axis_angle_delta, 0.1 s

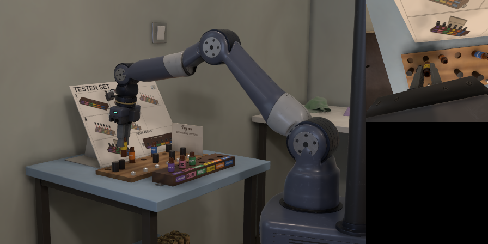R 675 -123 893, 11 -1 -99, -13 -99 0, 19. Base. Camera -87 1387 1240, 34 -93 -16, -94 -35 0

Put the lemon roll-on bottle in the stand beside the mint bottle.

position: -3.9 -1.0 3.0; rotation: -0.01 0.26 -0.97 0.5; gripper: 0.0
base: 0.0 0.0 0.0
